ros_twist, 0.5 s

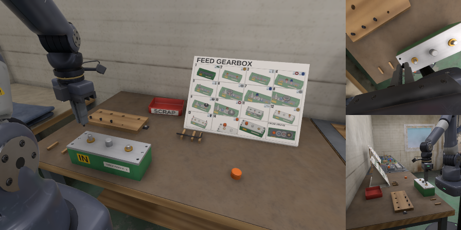R 340 108 126, 0 0 -100, -20 -98 0, 9. Base. Camera -19 -273 394, 85 24 -48, 28 -96 2

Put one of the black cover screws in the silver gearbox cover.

twist: {linear: {x: -0.083, y: 0.014, z: -0.035}, angular: {x: 0.00, y: -0.01, z: 0.78}}
gripper: {position: 0.000}
cmd_vel: {linear: {x: 0.000, y: 0.000}, angular: {z: 0.000}}
